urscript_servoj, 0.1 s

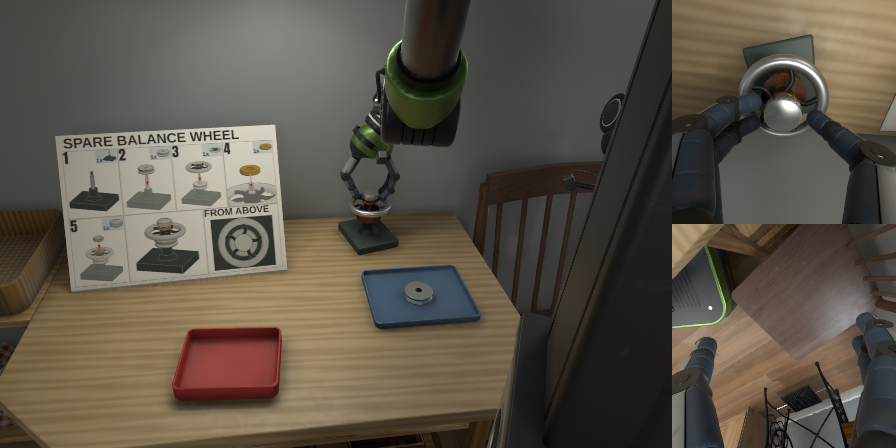R joints -20 38 40 14 -116 22, 567 -21 119, 0 0 -100, 100 0 0, 126, tips 0 -75 146, 12 74 147, -12 74 147. L joints 16 32 52 -38 -93 -76, 596 433 120, 0 -1 -100, -47 88 -1, 43, tips 0 30 145, 12 -29 146, -12 -30 147. Torso joints 721. Base. Camera -332 151 640, 79 31 -53, 37 -93 2
servoj([-0.3451, 0.6660, 0.7001, 0.2427, -2.0214, 0.3770]) # right
rq_move(0) # right
set_thumb([0.000, -0.075, 0.146]) # right
set_index([0.012, 0.074, 0.147]) # right
set_middle([-0.012, 0.074, 0.147]) # right
servoj([0.2707, 0.5545, 0.9021, -0.6675, -1.6226, -1.3251]) # left
rq_move(169) # left
set_thumb([0.000, 0.030, 0.145]) # left
set_index([0.012, -0.029, 0.146]) # left
set_middle([-0.012, -0.030, 0.147]) # left
set_torso([0.721])
set_base([0.000, 0.000, 0.0000])

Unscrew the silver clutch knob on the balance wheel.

servoj([-0.3453, 0.6696, 0.6920, 0.2423, -2.0178, 0.3762]) # right
servoj([0.2773, 0.3958, 1.1544, -0.6547, -1.2796, -1.8976]) # left
rq_move(146) # left
set_thumb([0.000, 0.036, 0.146]) # left
set_index([0.012, -0.035, 0.146]) # left
set_middle([-0.012, -0.035, 0.146]) # left
set_base([0.000, 0.000, -0.0002])
